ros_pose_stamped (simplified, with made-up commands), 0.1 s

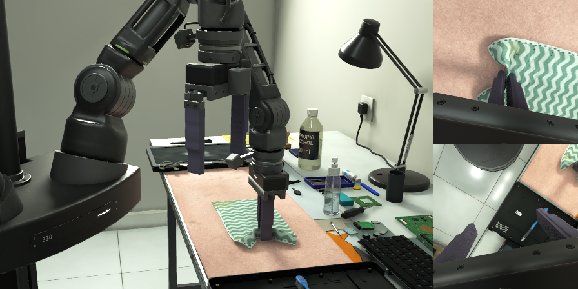R 462 27 277, 0 0 -100, 0 100 0, 110. L 405 310 20, 1 -1 -100, -71 70 -1, 7. Camera 877 -636 514, -51 81 -27, 84 54 1
right_pose: {position: {x: 0.4618, y: 0.0265, z: 0.2768}, orientation: {x: 0.001, y: -1.000, z: 0.001, w: 0.001}}
right_gripper: {position: 0.1100}
left_pose: {position: {x: 0.4046, y: 0.3105, z: 0.0201}, orientation: {x: -0.386, y: 0.923, z: -0.006, w: 0.002}}
left_gripper: {position: 0.0067}

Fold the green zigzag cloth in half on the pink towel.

right_pose: {position: {x: 0.4615, y: 0.0266, z: 0.2770}, orientation: {x: 0.000, y: -1.000, z: 0.000, w: 0.001}}
left_pose: {position: {x: 0.3996, y: 0.3163, z: 0.0363}, orientation: {x: -0.382, y: 0.923, z: -0.033, w: 0.014}}
left_gripper: {position: 0.0080}
